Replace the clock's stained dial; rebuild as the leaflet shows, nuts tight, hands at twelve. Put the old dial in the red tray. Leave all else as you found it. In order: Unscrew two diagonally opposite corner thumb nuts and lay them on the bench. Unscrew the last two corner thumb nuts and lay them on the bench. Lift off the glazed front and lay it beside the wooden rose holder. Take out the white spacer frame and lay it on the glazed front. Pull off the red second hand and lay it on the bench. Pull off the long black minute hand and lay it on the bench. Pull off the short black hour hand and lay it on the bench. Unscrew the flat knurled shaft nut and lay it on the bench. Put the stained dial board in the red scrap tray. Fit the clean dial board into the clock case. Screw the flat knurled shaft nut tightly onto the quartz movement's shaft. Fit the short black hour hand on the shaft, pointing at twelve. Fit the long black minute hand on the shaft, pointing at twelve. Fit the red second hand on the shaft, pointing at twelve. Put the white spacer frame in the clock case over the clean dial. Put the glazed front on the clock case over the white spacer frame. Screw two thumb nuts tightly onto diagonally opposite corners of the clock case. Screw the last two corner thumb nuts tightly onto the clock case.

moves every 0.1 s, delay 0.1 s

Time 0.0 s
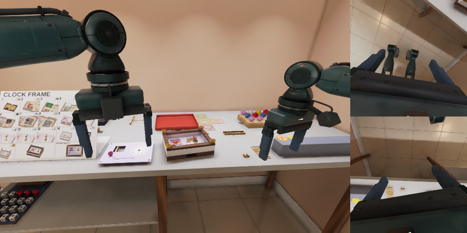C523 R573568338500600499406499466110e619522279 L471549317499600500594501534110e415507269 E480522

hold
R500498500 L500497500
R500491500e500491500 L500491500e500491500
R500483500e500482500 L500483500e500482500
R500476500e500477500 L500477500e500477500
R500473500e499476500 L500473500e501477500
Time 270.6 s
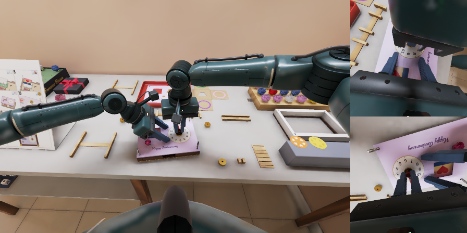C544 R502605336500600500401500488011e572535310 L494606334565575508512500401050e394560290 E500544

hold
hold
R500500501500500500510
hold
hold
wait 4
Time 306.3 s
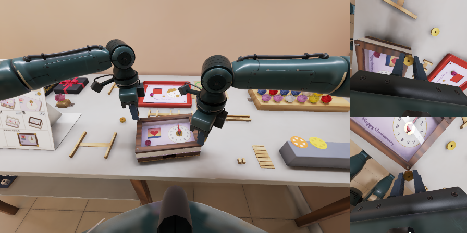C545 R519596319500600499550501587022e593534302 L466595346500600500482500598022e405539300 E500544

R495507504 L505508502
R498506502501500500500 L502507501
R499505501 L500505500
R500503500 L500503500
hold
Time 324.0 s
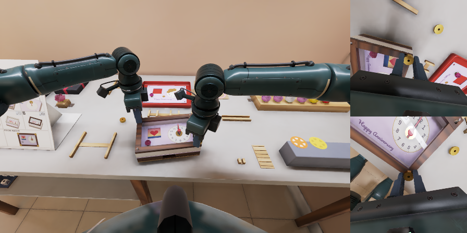C545 R518600320500600500550500587022e591537303 L467599346500600500482500598022e406542301 E500544

hold
R500500500500523500500e499497500 L500500500500523500500e500496499
R500500500500546500500 L500500500500546500500
R500500500500555500500 L500500500500555500500
R500500500500556500500e500497500 L500500500500555500500
R500500500500556501500 L500500499500556500500
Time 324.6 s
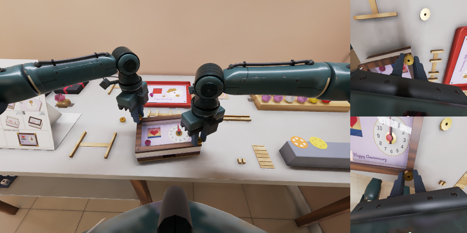C545 R518599320500600500595500531022e591535303 L467599346500600500552500585022e406542301 E500544

R500500500500556501500 L500500499500556500500e501498501
R500500500500556501500 L500500500500556500500
R500500500501556501500 L500500500500556500500
R500500500501556501500e502498499 L500500500500556500500
R500500500500556501500 L500500500500556500500
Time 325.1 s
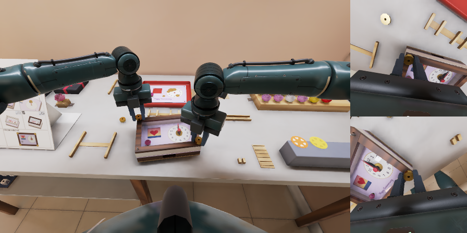C545 R518599320500600500575500434022e591535303 L467598346500600500600500499022e406541301 E500544

R500500500500556501500 L500500500500556500500e500498500
R500500500501556501500 L500500500500556500500
R500500500501555501500e499498500 L500500500500556500500
R500500500501555501500 L500500500500556500500
R500500500501556500500 L500500500500556500500
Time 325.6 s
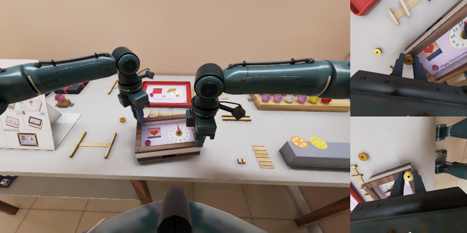C545 R518600320500600500493500400022e591535303 L467599346500600500559500419022e406542301 E500544

R500500500500556500500e500498500 L500500500500556500500e500498500
R500500500500556501500 L500500500500556500500
R500500500501556501500 L500500500500555500500
R500500500501556500500e499496500 L500500500500555500500
R500500500500556500500 L500500500500556500500
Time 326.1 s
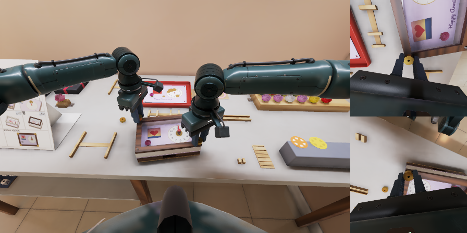C545 R518600320500600500411500455022e591535303 L467599346500600500462500408022e406542301 E500544

R500500500500556501500 L500500500500556500500e500499500
R500500500500556501500 L500500500500556500500
R500500500500556501500 L500500500500556500500
R500500500501556501500e499497500 L500500500500556500500e499498501
R500500500501556501500 L500500500500556500500
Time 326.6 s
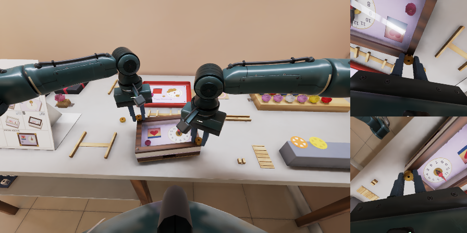C545 R518600320500600500422501562022e590533303 L467599346500600500400500496022e406542301 E500544

R500500500501553501500 L500500500500554500500
R500500500500541501500 L500500500500541500500
R500500500501526501510 L500500500500526500510
R500500500501512500508 L500500500500512500508
R500500500500504500500e499496500
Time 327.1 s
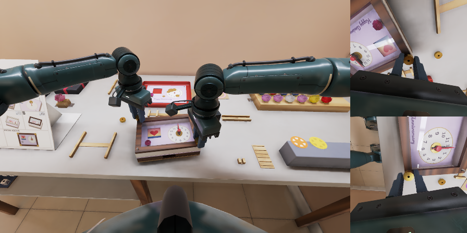C545 R518600320500600500473500596030e591533303 L467599346500600500417500556028e406542301 E500544

hold
L500500500500500500500
hold
hold
R500500500500477500500 L500500500500477500500e501497501
R500500500500454500500 L500500500500454500500
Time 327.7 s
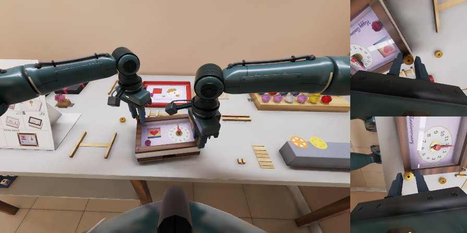C545 R518600320500600500471500596030e590532303 L467599346500600500416500554030e406542301 E500544

R500500500500445500500 L500500500500445500500
R500500500500444499500e500499500 L500500500500445500500e501499499
R500500501500444499500 L500500500500444500500
R500500501500444500500 L500500500500444500500
R500501500499444500500 L500500500500444500500e501500501
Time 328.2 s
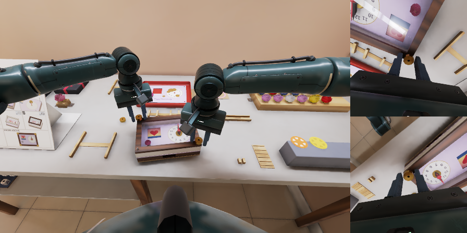C545 R518600320500600500401500516030e591534303 L467599346500600500415500448030e406542301 E500544

R500500500500444499500e501501500 L500500500500444500500
R500500500500444499500 L500500500500444500500
R500500499500444499500 L500500500500444500500
R500500500500445500500e499499500 L500500500500444500500
R500500500500445500500 L500500500500444500500
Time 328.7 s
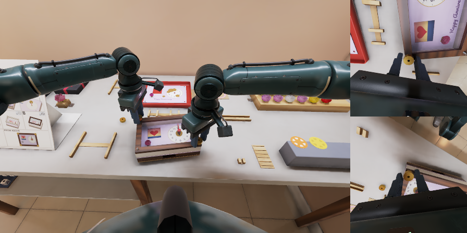C545 R518600320500600500428500430030e591535303 L467599346500600500491500400030e406542301 E500544

R500500500500444499500 L500500500500444500500e501497501
R500500500500444499500 L500500500500445500500
R500500500500444499500 L500500500500445500500
R500500500499444500500e500499500 L500500500500444500500
R500500500499444500500 L500500500500444500500
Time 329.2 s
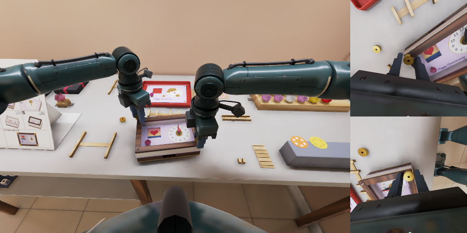C545 R518600320500600500533500405030e591535303 L467599346500600500586500449030e407542301 E500544

R500499500500444500500 L500500500500444500500e500499500
R500500500500445499500 L500500500500444499500
R500500500500444499500 L500500500500444499500
R500500500500444500500e500500500 L500501500500444500500e499498501
R500500500500444500500 L500500500500444500500
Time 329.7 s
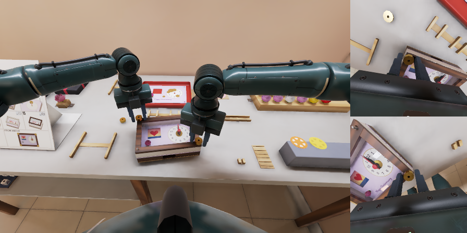C545 R518600320500600500595499469030e591536304 L467599346500600500592500539030e406543301 E500544

R500500500500444500500 L500499500500444500500
R500500500500444500500 L500500500500445500500
R501500500500445500500e500500500 L500500500500445500500e499498501
R501500500500447499500 L500500500500447500500
R500500500500459500500 L500500500500459500500
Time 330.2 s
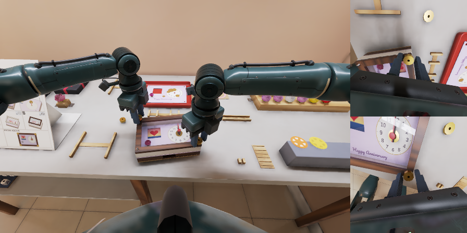C545 R518600320500600500569500572030e591536303 L467599346500600500506500600030e406542301 E500544

R499501500500474500500 L500500500500474500500
R500500500500488500500 L500500500500487500500
hold
hold
R500500500500500500470 L500500500500501500470
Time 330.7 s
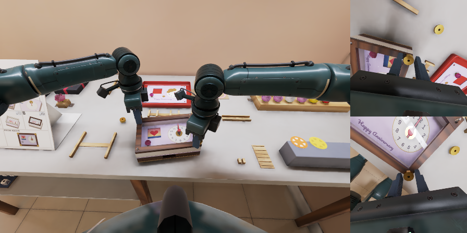C545 R518600320500600500550500587030e591537303 L467599346500600500481500598030e406542301 E500544

hold
L500500500500500500500
hold
hold
hold
R500500500500523500500e500498500 L500500500500523500500
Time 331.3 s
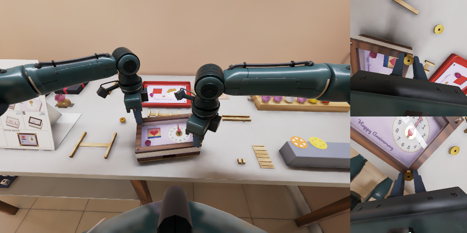C545 R518600320500600500550500587022e591537303 L467599346500600500482500598022e406542301 E500544

R500500500500546500500 L500500500500546500500
R500500500500555500500e500497500 L500500500500555500500e500498500
R500500500500555501500 L500500500500555500500
R500500500500556501500 L500500500500556500500
R500500500501556501500e499499500 L500500500500556500500
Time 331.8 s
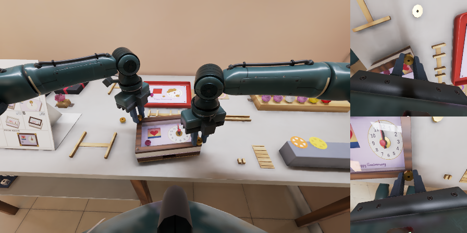C545 R518600320500600500598500521022e591536303 L467599346500600500561500580022e406542301 E500544

R500500500501556501500 L500500500500556500500
R500500500500556501500 L500500500500556500500e501497501
R500500500500556501500e499498500 L500500500500556500500
R500500500500556501500 L500500500500556500500
R500500500500556501500 L500500500500556500500
